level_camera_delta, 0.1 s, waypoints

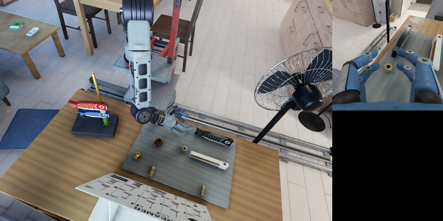R 166 767 542, 84 50 19, 21 1 -98, 42, tips 19 -29 147, 18 29 147, -18 29 146, -18 -29 147. Base. Camera 854, 7 78 62, 100 -9 0

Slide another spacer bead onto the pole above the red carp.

R514544502500500500501t500500500i500500500m500500500r500500500 B500500500
